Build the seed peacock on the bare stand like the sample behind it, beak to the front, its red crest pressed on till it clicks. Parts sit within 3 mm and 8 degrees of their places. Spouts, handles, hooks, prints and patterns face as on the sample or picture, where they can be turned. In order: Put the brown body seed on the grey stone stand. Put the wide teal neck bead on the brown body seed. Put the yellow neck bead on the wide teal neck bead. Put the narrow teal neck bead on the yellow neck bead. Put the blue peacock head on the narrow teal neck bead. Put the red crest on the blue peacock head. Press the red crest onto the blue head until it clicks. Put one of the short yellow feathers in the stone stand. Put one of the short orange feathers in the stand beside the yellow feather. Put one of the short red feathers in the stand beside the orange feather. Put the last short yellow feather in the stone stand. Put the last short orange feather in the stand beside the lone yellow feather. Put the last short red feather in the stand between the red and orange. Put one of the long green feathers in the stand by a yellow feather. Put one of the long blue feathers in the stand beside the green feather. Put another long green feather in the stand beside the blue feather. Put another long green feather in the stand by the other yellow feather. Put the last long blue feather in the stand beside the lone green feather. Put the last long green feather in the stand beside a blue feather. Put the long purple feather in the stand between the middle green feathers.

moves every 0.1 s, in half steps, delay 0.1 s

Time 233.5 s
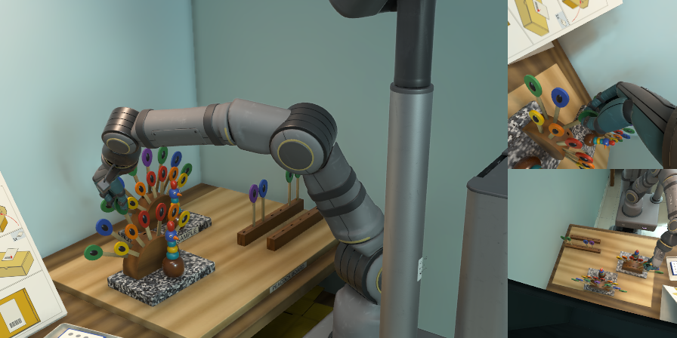C520 R432631559523593527424500564003t513533604i518548605m503549604e517582504

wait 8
R502498502t500503499i500498499m500498499
Rt501500500i500499500m500499500
Rt500499500i500501500m500501500
Rt500499500i500502500m500502500
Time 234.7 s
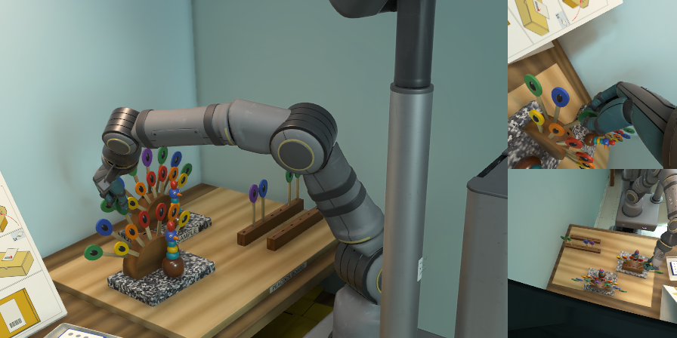C520 R432631559523593527424500564005t513532605i519548605m503550605e517581504

Rt500498500i500503500m500503500
Rt500497500i500503500m500503500
Rt500490500i500509501m500509501
Rt500485500i500514501m500514501
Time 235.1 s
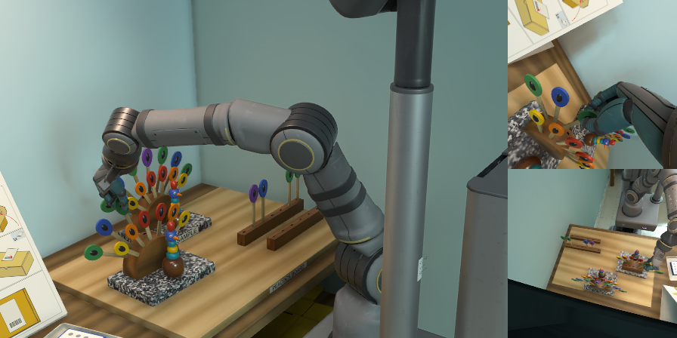C520 R432631559523593527424500564011t513529605i519551605m503553605e517581504

Rt500482500i499517501m500515501
Ri499511500m500510500
hold
hold
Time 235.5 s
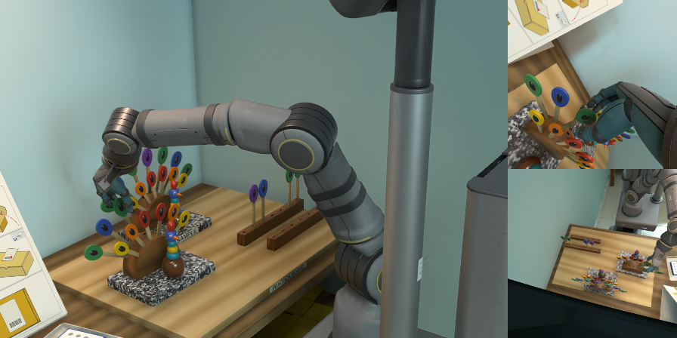C520 R432631559523593527424500564045t513511605i518568606m503568605e517581504

hold
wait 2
R500498500
hold
hold
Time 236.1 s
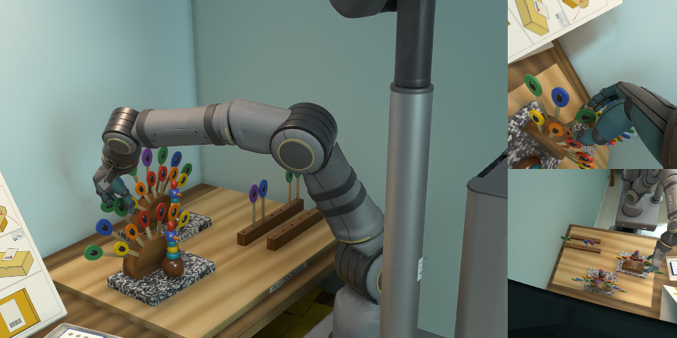C520 R432630559523593527424500564046t513510605i518568606m503569605e517581504

R500496502
R498490500
R496482497
R493472493
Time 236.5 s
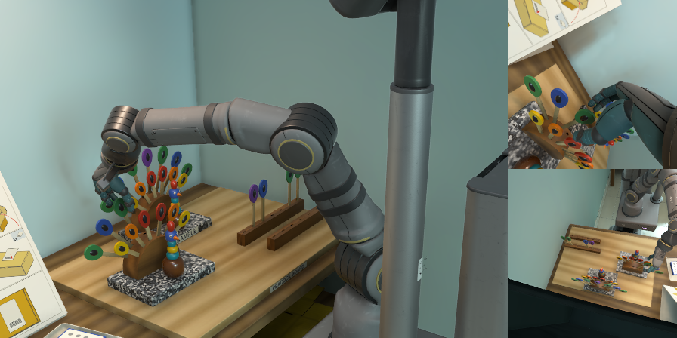C520 R432628558523593527424500564046t513510605i518568606m503569605e517582504

R496464497
R501458504
R515458520
R532466541
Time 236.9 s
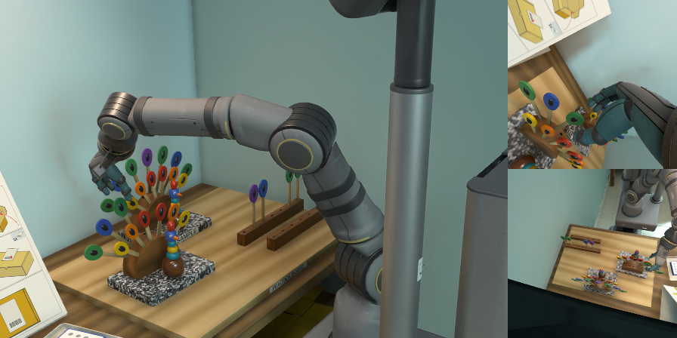C520 R432622559523593527423500564046t513510605i518568606m503569605e517581505

R553474564498500502500
R569484581
R578492590497500504500
R582500593497498504500
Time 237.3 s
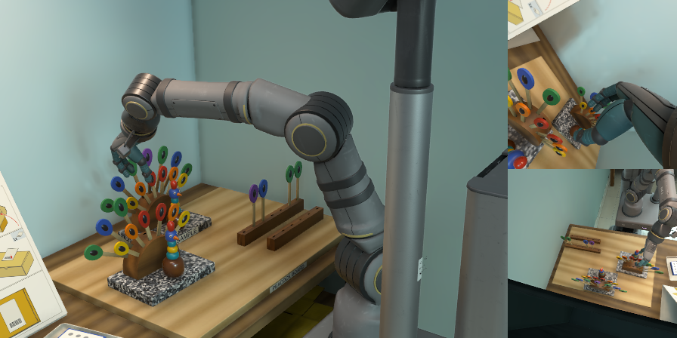C520 R446618574522594526423500564046t513510605i518568606m503569605e526577511

R584506593
R584510593496498501500
R584514591496498501500
R584516589495498503500
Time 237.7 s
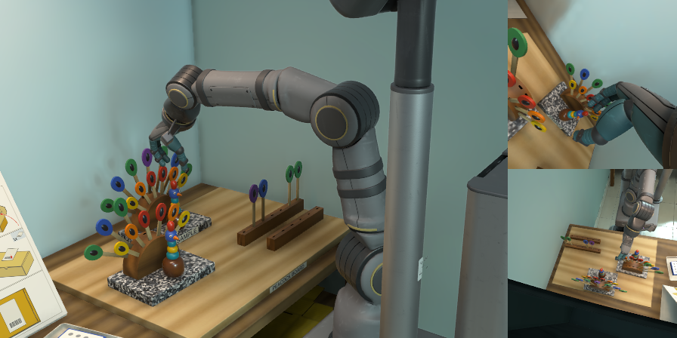C520 R459620589520595524422500563046t513510605i518568606m503569605e535575516

R586520587495498503500
R586522587495498503500
R587524585
R587524585497498504500
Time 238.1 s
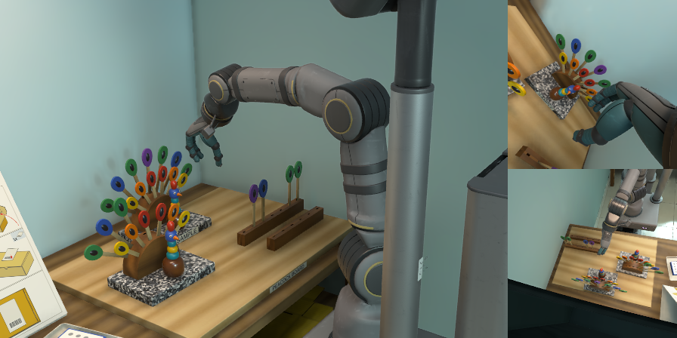C520 R476624604518596522422500562046t513510605i518568606m503569605e538575519

R587524583497498504500
R589524584497498504500
R589524584498498502500
R591524582496496501500
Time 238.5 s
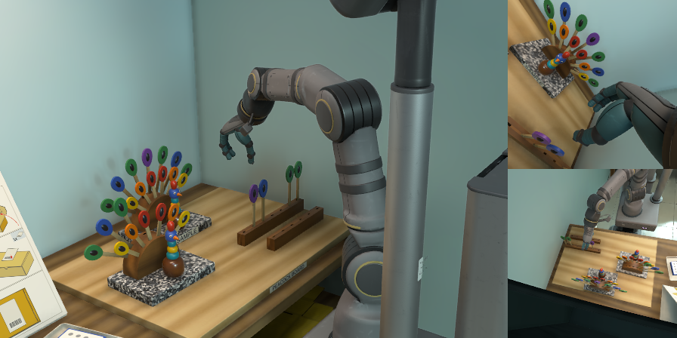C520 R492629619515597520421500561046t513510605i518568606m503569605e533576523

R591522582496496501500
R592522580497496504500
R588518575497498504500e478528568
R581516566
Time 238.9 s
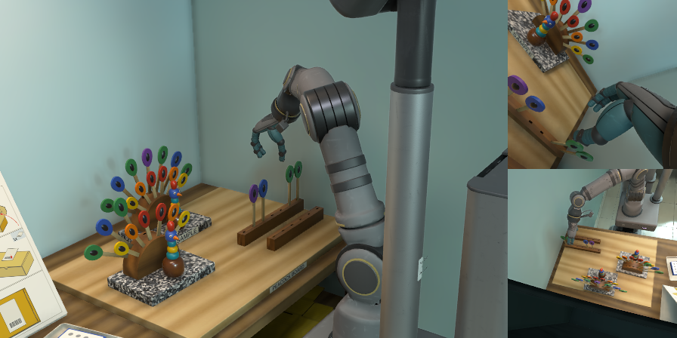C520 R511633635513598518420500559046t513510605i518568606m503569605e528580534

R565510554498500502500
R547508539
R529504522
R513502510500498500500
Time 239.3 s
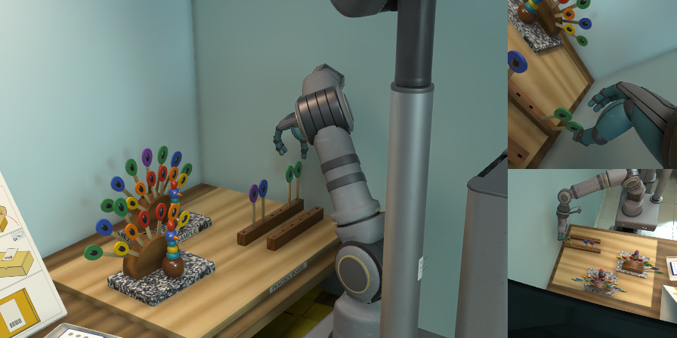C520 R519635641513598517420500559046t513510605i518568606m503569605e528584543

hold
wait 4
R498498500
hold
hold
